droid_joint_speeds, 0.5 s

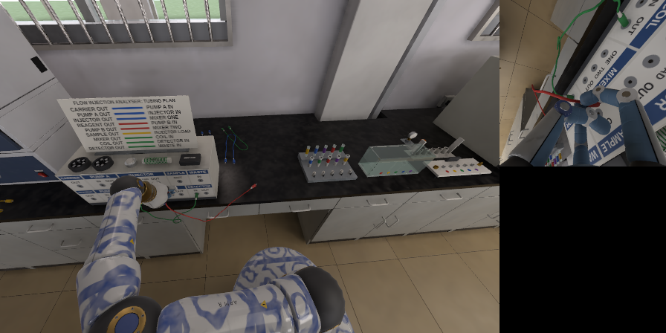R joints -103 66 -78 90 55 52 21, 439 442 148, 48 0 -88, 88 3 48, 14, tips 0 29 103, 8 0 128, -8 0 128. Torso joints 545. Base. Head -5 47. Camera 19 145 749, 68 -6 -73, -9 -100 0

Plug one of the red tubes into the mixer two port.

[0.09, 0.20, 0.01, -0.28, 0.00, 0.09, 0.32, 0.91, 0.000, 0.000, 0.000, 0.000, 0.000, 0.000, 0.000, 0.000, 0.000, -0.001, 0.000, 0.000, 0.000, 0.00, 0.00]
